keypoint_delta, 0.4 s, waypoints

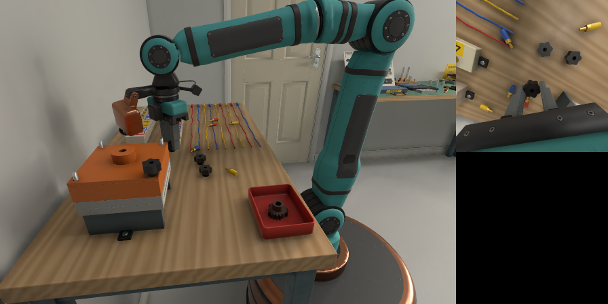R -155 277 606, 0 100 0, 72 0 -69, 30. Camera 349, 0 45 89, 100 1 0

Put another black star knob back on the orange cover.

R451443449516500464483500536
